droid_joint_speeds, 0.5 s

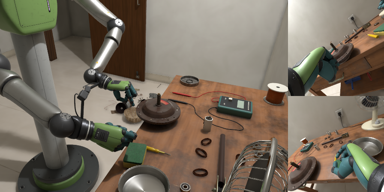R joints 45 17 -31 34 109 -40 -20, 731 -152 821, 8 86 -50, 100 -7 3, 5, tips 18 33 107, 18 61 108, 6 44 74, -10 40 66, -22 39 59. L joints 51 16 -103 81 -19 -86 115, 587 66 772, 55 17 -82, -78 -23 -58, 0, tips 21 -44 80, 17 -48 125, 6 -44 75, -10 -40 66, -22 -38 60. Camera 1103 -649 1318, -47 73 -50, 84 54 1

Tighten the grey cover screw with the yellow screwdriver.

[0.00, 0.00, 0.00, 0.00, 0.00, 0.00, 0.00, 0.95, 0.000, 0.000, 0.000, 0.000, 0.000, 0.000, 0.000, 0.000, 0.000, 0.000, 0.000, 0.000, 0.000, 0.000, 0.000, -0.01, 0.00, -0.01, -0.07, -0.02, 0.05, 0.04, 1.00, 0.000, 0.000, 0.000, 0.000, 0.000, 0.000, 0.000, 0.000, 0.000, 0.000, 0.000, 0.000, 0.000, 0.000, 0.000]
